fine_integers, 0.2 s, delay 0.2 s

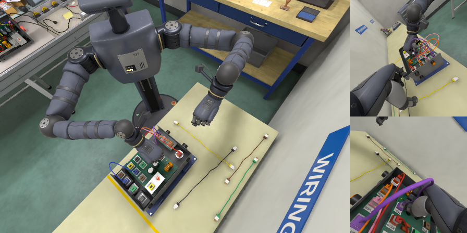R 568 -16 129, 5 5 -100, 82 56 7, 0, tips 16 39 125, 16 54 126, 6 45 63, -10 43 56, -22 42 51. L 507 203 240, 0 0 -100, -51 86 0, 33, tips 15 -14 124, 15 -80 125, 6 -44 74, -10 -40 66, -21 -39 59. Base. Camera 762 62 862, -44 6 -90, 30 95 -8
56836,-1577,12882,14572,27537,1065,0,1556,3895,12482,1627,5368,12570,641,4509,6280,-1028,4308,5604,-2202,4192,5114,50683,20325,24049,8361,-30247,-25,3287,1490,-1386,12435,1465,-7968,12524,611,-4378,7417,-975,-4032,6622,-2122,-3882,5927,0,0,0

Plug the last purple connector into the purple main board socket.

56833,-1810,11853,14627,27572,920,0,1651,5243,12025,1841,4101,12117,639,4470,6326,-1063,4248,5569,-2134,4103,5182,50818,20316,23937,8359,-30231,-38,3295,1499,-1323,12434,1462,-7961,12526,612,-4380,7428,-980,-4051,6622,-2099,-3873,5922,1,0,3
